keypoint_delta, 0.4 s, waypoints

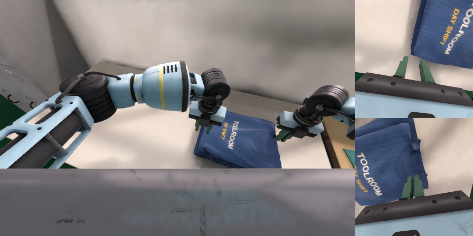R 412 477 272, 1 100 1, 94 0 -35, 5. L 98 444 293, 0 100 -1, 94 0 -34, 31. Base. Head 0 52. Camera 1432, 0 79 62, 100 0 0

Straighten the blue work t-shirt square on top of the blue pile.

R463543420495501501503501498 L500500500 B500500500
